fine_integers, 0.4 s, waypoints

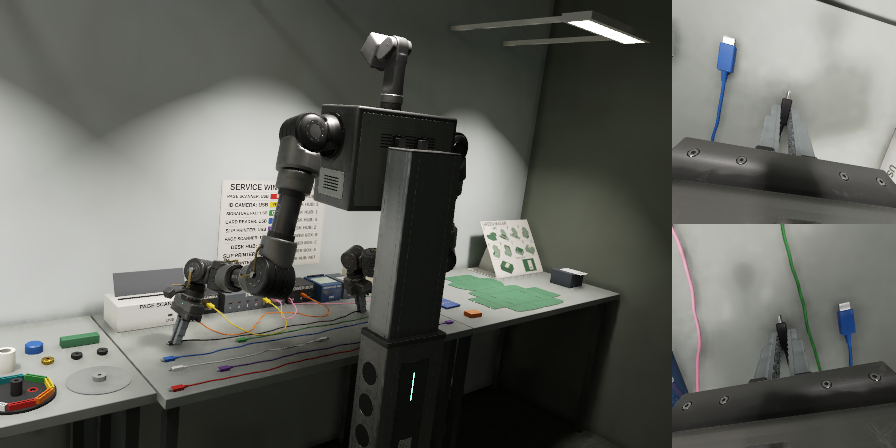R 356 -223 784, 2 -31 -95, -100 -7 0, 11. L 305 486 784, -3 31 -95, 100 8 0, 11. Base. Camera -1192 1019 1436, 81 -57 -17, -56 -82 10
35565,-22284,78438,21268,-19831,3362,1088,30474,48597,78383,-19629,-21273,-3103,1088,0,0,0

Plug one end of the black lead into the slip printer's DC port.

38234,-27072,84247,25946,-15266,3018,0,34884,33974,84212,-24585,-17065,-2844,0,2,0,-5
